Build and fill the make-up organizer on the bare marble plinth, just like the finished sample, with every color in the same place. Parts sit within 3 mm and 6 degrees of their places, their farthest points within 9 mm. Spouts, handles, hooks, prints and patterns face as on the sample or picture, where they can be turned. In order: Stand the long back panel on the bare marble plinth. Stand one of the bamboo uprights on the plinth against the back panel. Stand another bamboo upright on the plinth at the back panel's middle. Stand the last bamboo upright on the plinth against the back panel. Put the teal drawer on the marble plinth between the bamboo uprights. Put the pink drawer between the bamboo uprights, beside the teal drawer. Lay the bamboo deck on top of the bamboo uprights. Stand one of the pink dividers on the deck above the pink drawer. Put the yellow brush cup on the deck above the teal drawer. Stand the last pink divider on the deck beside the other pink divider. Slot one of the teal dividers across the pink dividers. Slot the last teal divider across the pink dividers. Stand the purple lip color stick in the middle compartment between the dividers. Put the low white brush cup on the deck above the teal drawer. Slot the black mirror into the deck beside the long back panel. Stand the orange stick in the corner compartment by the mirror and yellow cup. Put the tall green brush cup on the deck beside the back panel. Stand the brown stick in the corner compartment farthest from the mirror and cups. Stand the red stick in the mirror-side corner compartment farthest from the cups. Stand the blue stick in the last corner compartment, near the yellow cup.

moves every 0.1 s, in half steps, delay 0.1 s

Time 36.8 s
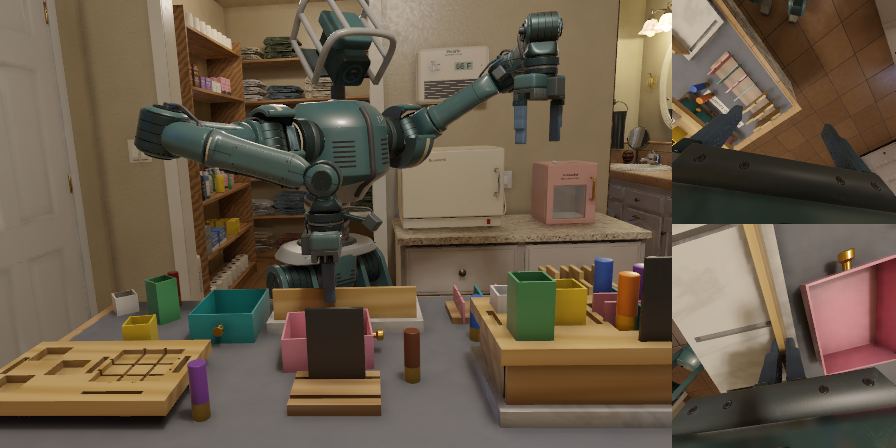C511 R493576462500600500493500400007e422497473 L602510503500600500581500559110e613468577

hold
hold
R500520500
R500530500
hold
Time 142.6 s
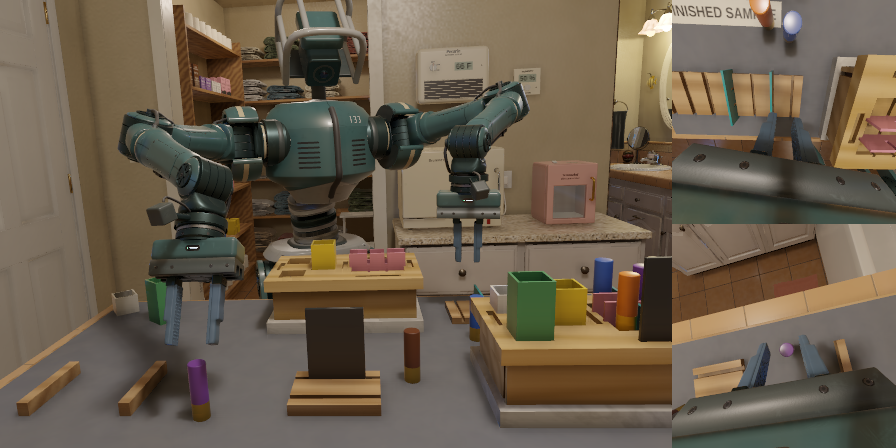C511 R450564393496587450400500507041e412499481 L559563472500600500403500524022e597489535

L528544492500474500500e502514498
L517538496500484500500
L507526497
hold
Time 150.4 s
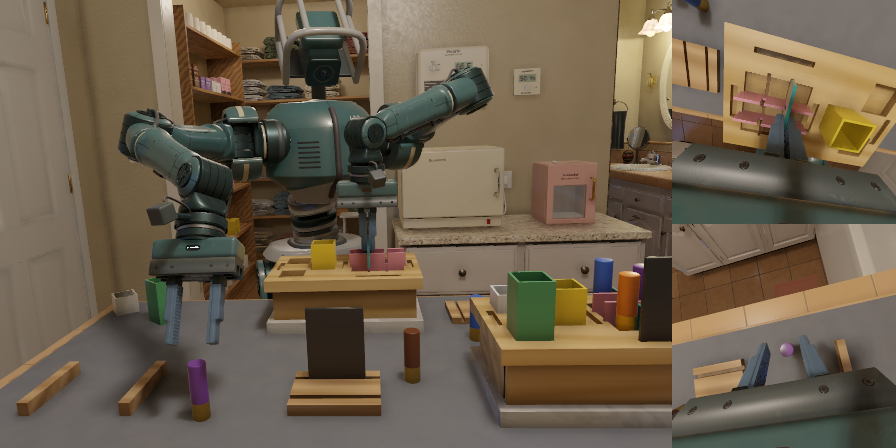C511 R450564393496587450400500507041e412499481 L512557480500600500400500507003e572483522

L500508498
L500510498
hold
R500502498
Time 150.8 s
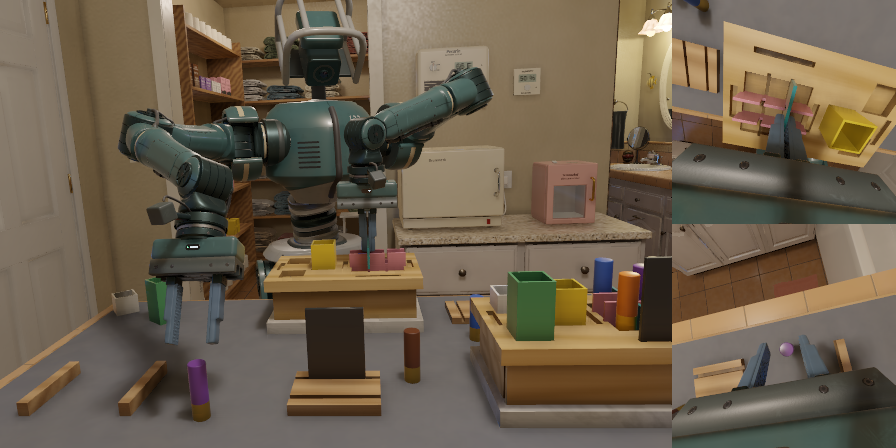C511 R450564393496587450400500507041e412499481 L512557480500600500400500507003e572483522

hold
L500508500
L500502500
L500498500
L500496498
hold
L500500498
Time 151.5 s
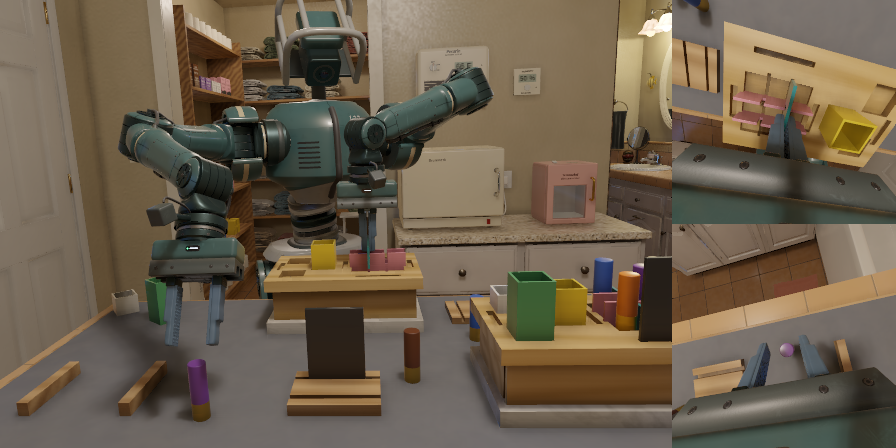C511 R450564393496587450400499507041e412499481 L512557480500600500400500507003e572482522

hold
L500504498
L500508498e498496502
L500510498
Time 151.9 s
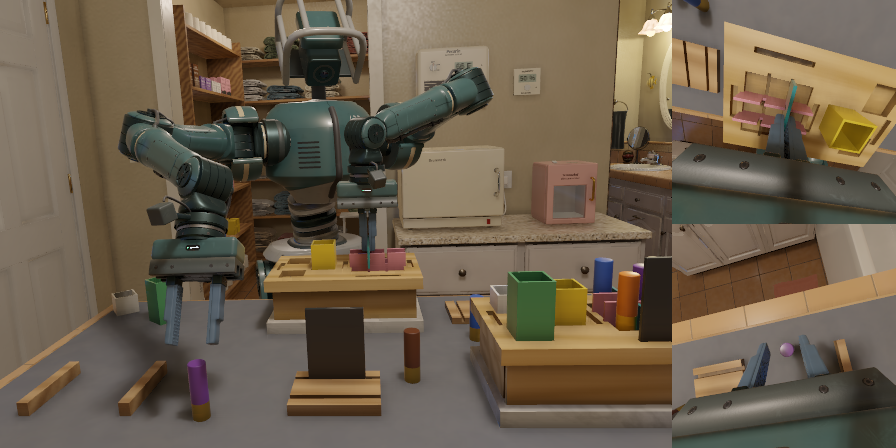C511 R450564393496587450400500507041e412499481 L512557480500600500400500507003e572483522

L500510498
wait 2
L500504498
L500498498
L500496498
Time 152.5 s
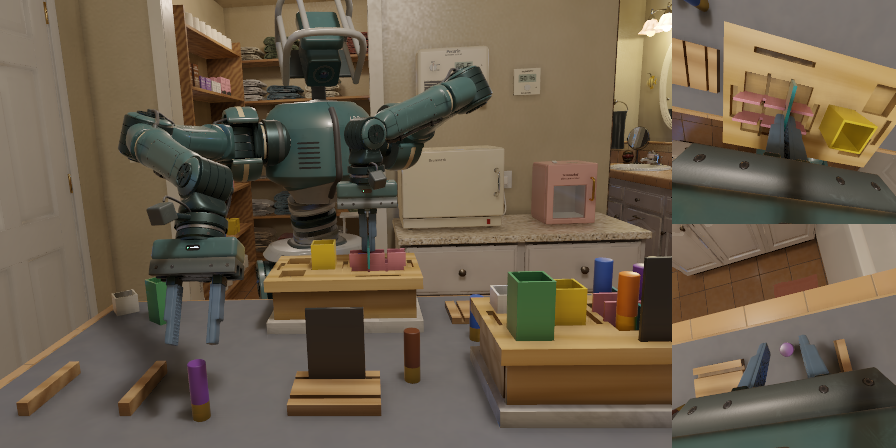C511 R450564393496587450400500507041e412500481 L512557480500600500400500507003e571482522

hold
hold
L498500498
L498504498
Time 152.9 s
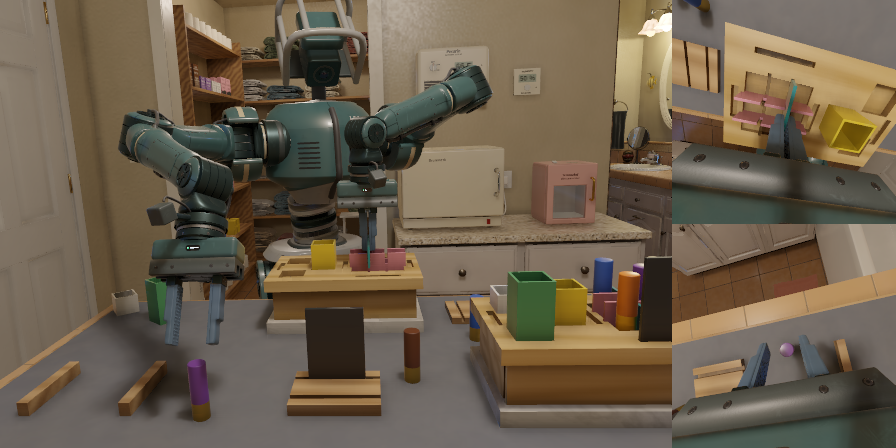C511 R450564393496587450400499507041e412500481 L512557480500600500400500507003e571482522

L500508498
L500510498
L500512500
hold
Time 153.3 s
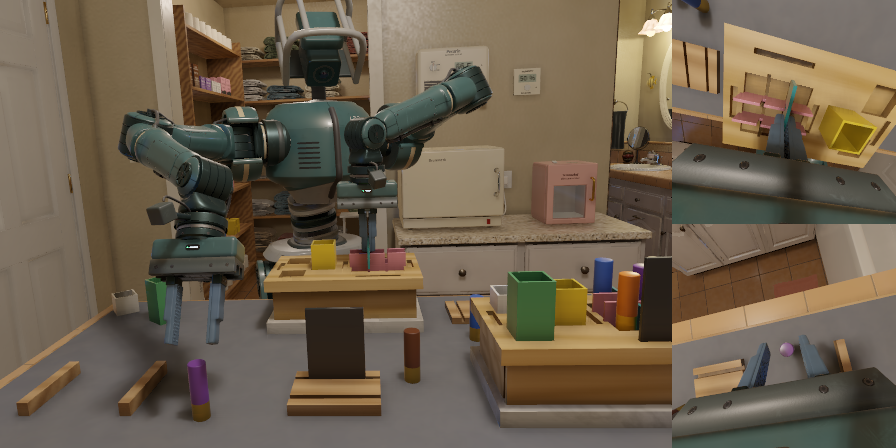C511 R450564393496587450400500507041e412499481 L512557479500600499400500507003e571482522

hold
L500504500
L500498500
L500496500
L500496502
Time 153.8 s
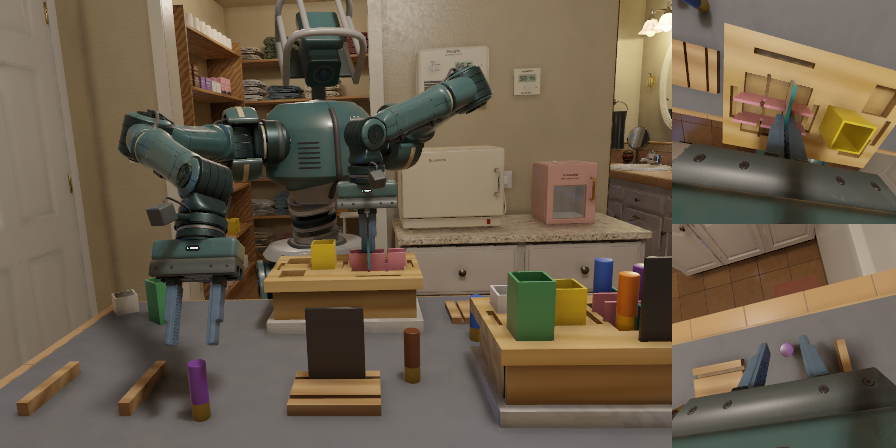C511 R450565393496587450400499507041e412500481 L512557479500600499400500507003e571482522

hold
L500502502
L502506502
L502510502
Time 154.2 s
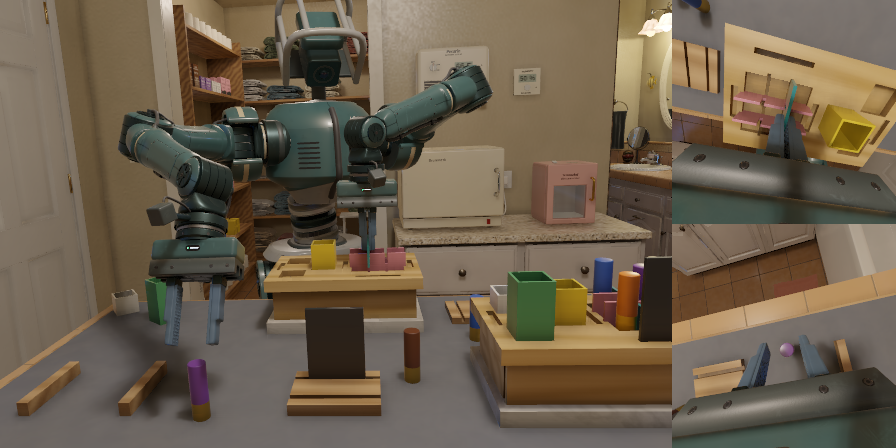C511 R450564393496587450400500507041e412500481 L512557480500600499400500507003e571482522

L500510500
L500512500
hold
hold
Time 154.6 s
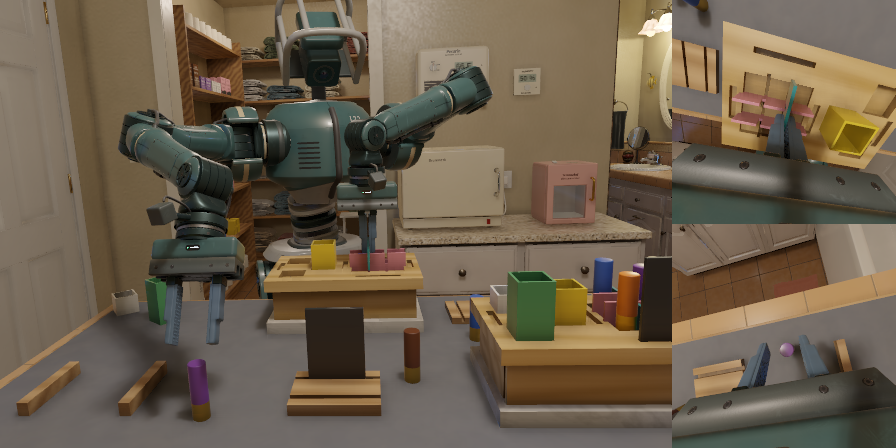C511 R450564393496587450400500507041e412500481 L512558480500600499400500507003e571482522

hold
L500500502
L500496502
hold
hold
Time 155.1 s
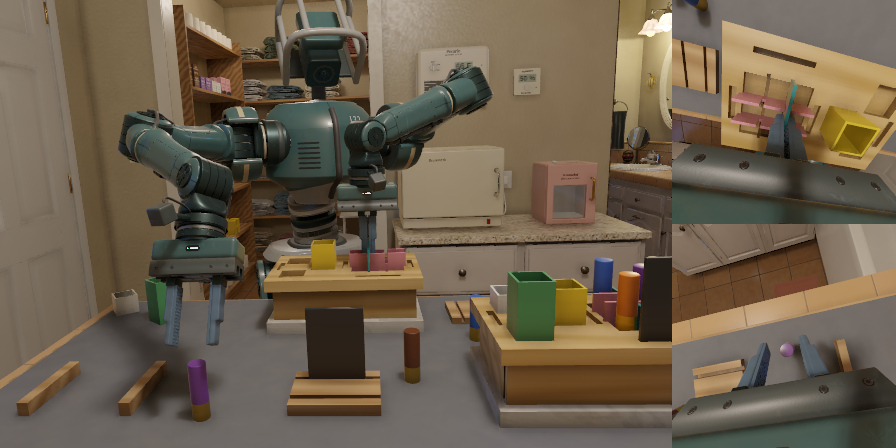C511 R450565393496587450400499507041e412500481 L512558480500600499400500507003e571482522

hold
L502502502
L502504502
L500508502
L500510502
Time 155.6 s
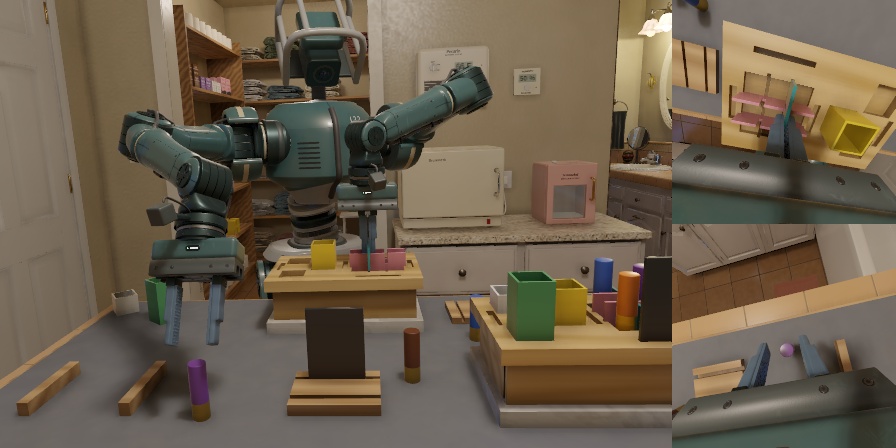C511 R450564393496587450400500507041e412500481 L512558480500600499400500507003e572482522

L500512502
hold
L500510500
hold
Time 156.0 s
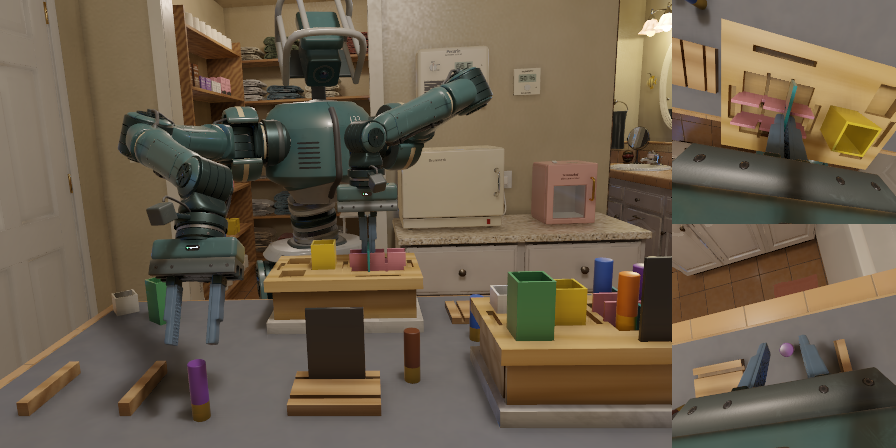C511 R450564393496587450400500507041e412500481 L512559480500600500400500507003e571483522

hold
L500510500
L500512498
L500514498
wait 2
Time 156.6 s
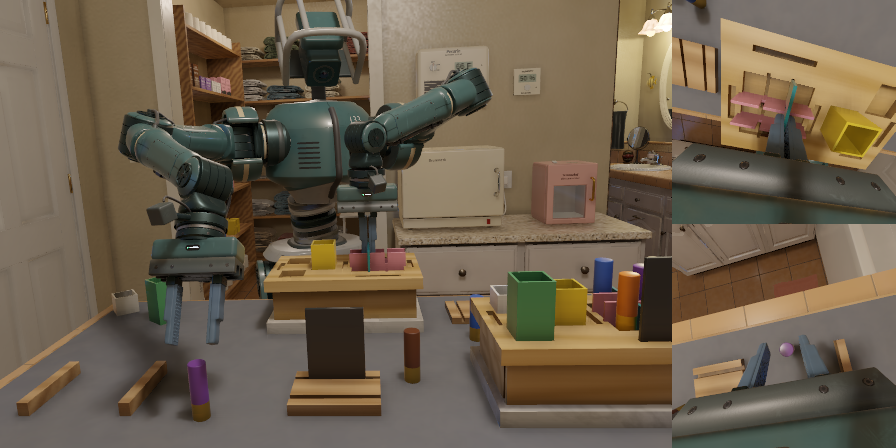C511 R450564393496587450400500507041e412500481 L512559480500600501400500507003e571483522

L500506500
L500498500
L500496498
hold
hold
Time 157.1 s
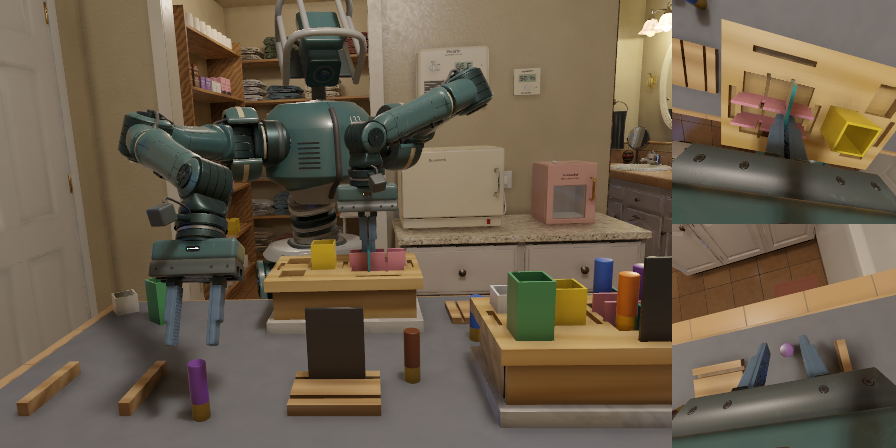C511 R450564393496587450400499507041e412500481 L512558480500600500400500507003e571482522

L500502498
L500506498
L500510500
L500514500
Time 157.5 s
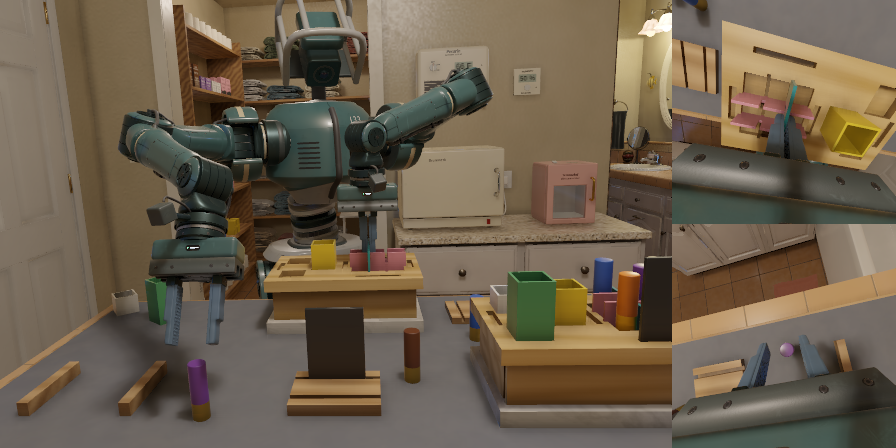C511 R450564393496587450400500507041e412500481 L512559480500600499400500507003e571483522

L500516500
L500516500
hold
hold
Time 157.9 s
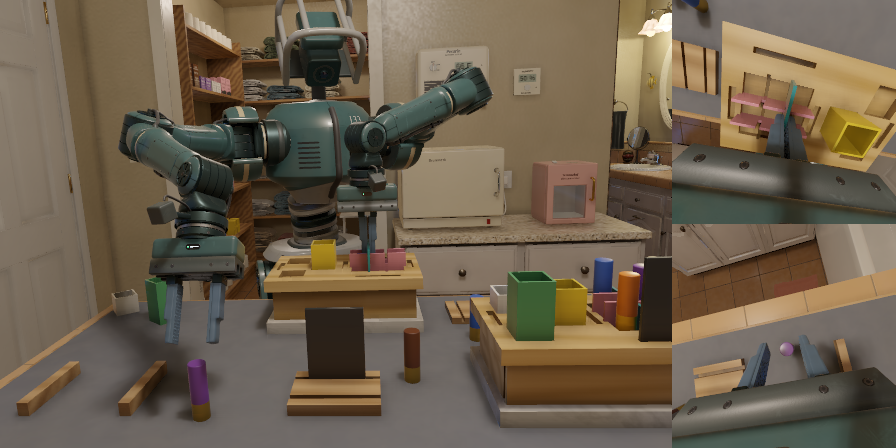C511 R450564393496587450400500507041e412500481 L512559480500600498400500507003e572482522

L500506500
L500498500
L500496500
L500498502
hold
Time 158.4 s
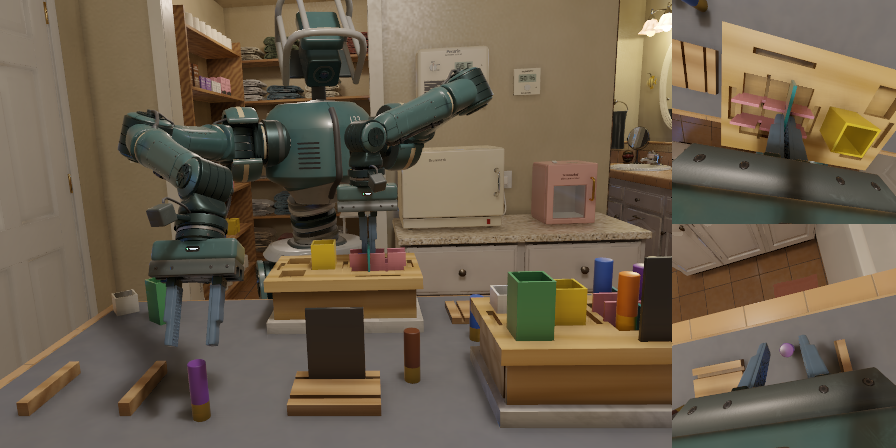C511 R450565393496587450400499507041e412500481 L512558480500600500400500507003e571483522

L500502502
L500506500502500500500
L500510500504500499500
L500514500
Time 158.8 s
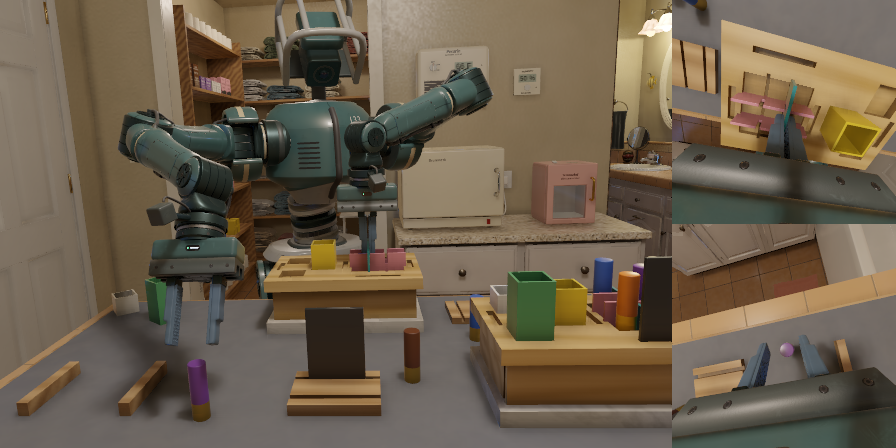C511 R450564393496587450400500507041e412500481 L512559480500600500400500507003e571483522

L500514500502500500500
L500510500
hold
hold
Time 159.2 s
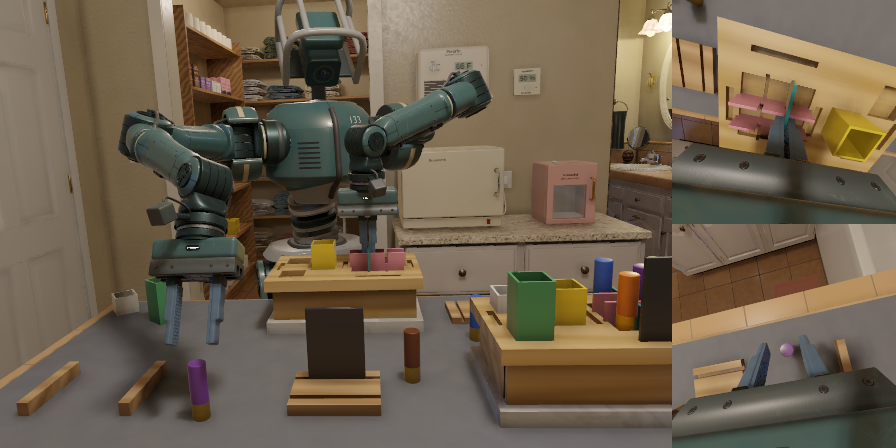C511 R450564393496587450400500507041e412500481 L512561480500600501400499507003e571484521

L500504500
hold
L500510500
L500514500
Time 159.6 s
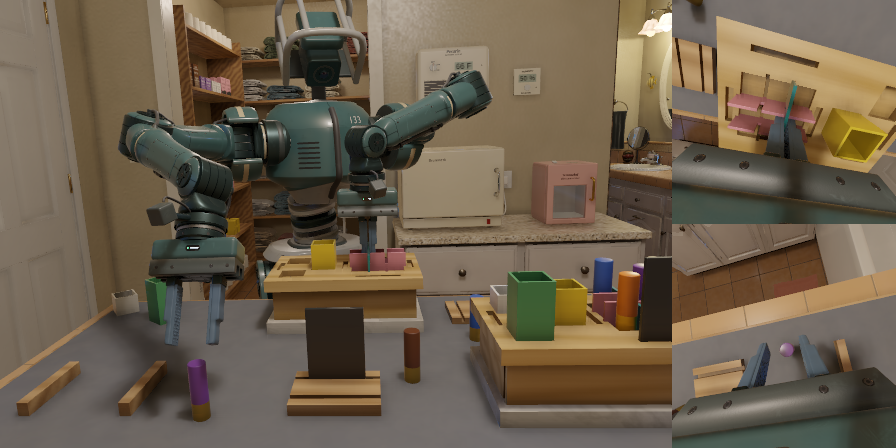C511 R450564393496587450400500507041e412500481 L512561480500600501400499507003e571484521

L500518500
L500520500
L500524500
L500528500
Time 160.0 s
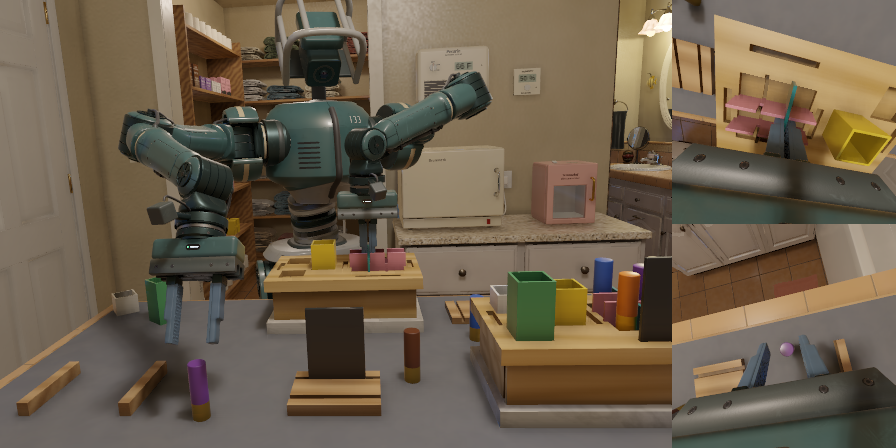C511 R450564393496587450400500507041e412499481 L512562480500600500400500507003e571485521

hold
hold
L500516500
L500506500
L500502500
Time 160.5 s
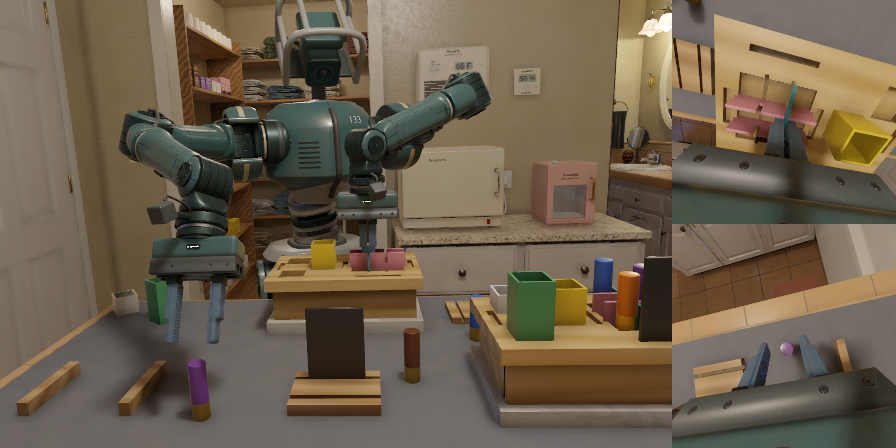C511 R450564393496587450400500507041e412500481 L512562480500600500400500507003e571485521

L500502500502500500513
hold
hold
hold
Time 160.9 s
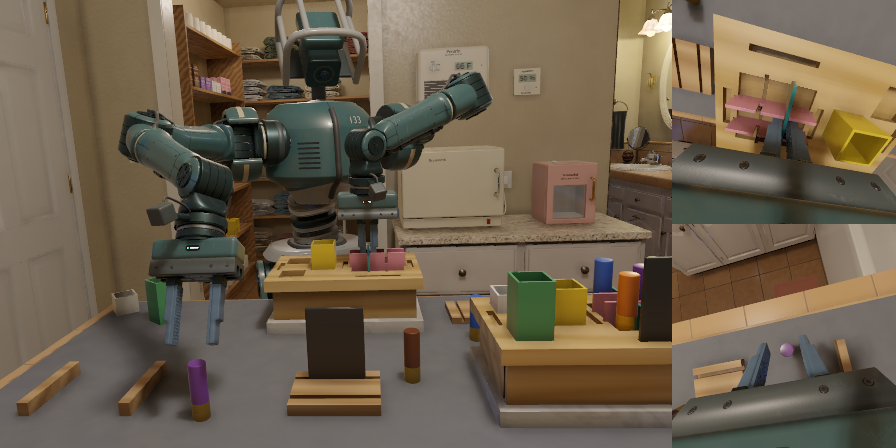C511 R450564393496587450400499507041e412500481 L512562480500600501400499507016e571485521

hold
hold
L500468500500500500506
L504434499
L528420496
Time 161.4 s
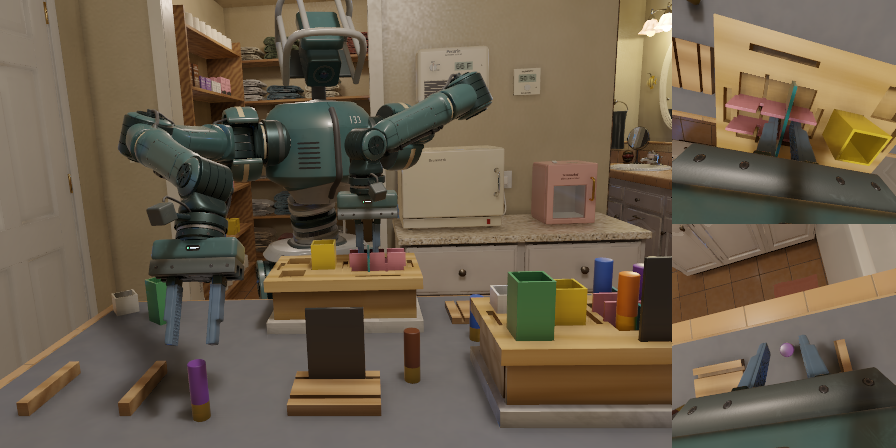C511 R450564393496587450400499507041e412500481 L512558480500600501400499507022e572482522

L557436494
L584474490
L601510487e558504527
L608532485
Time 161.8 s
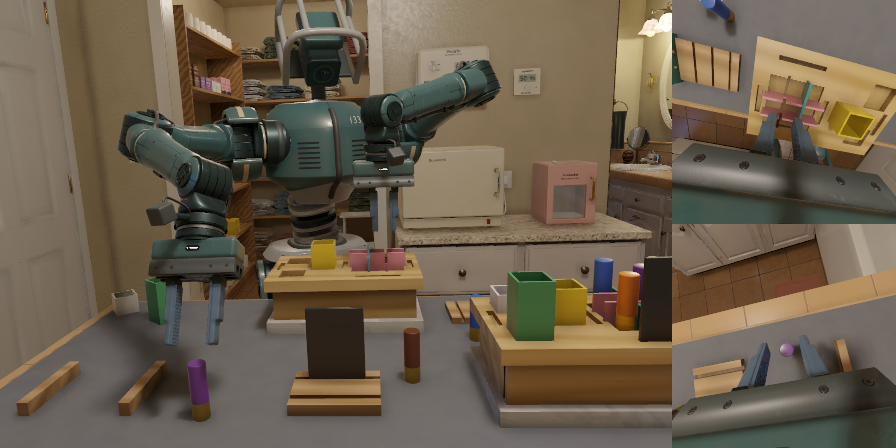C511 R450564393496587450400500507041e412499481 L525548478499600501400499507022e582479528

L608534485
L610534485
L610534485498500500500
L608532485
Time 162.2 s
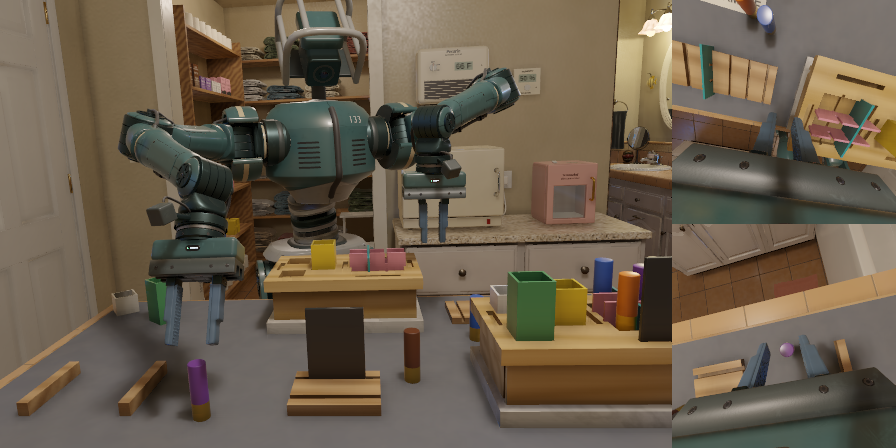C511 R450564393496587450400500507041e412499481 L548555475499600501400499507022e594484534

L608532485
L608532485
L606536484498502500500
L591544487
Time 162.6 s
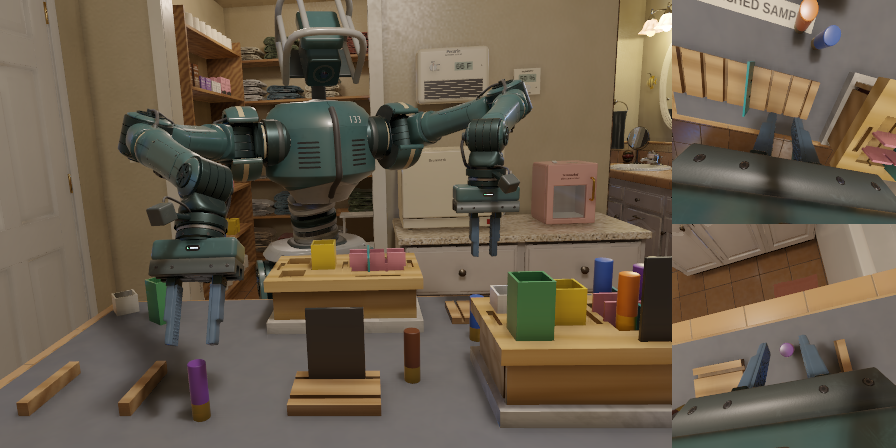C511 R450564393496587450400500507041e412499481 L571562471499600500400499507022e601491539

L570550491
L540542494
L517528498
hold
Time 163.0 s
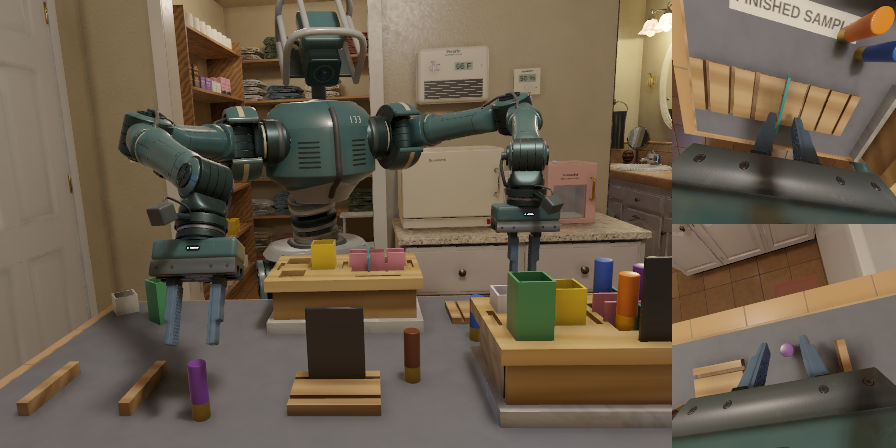C511 R450564393496587450400499507041e412499481 L584571470499600500400499508022e603496540

L498504500
L498500500
Le497492497
hold
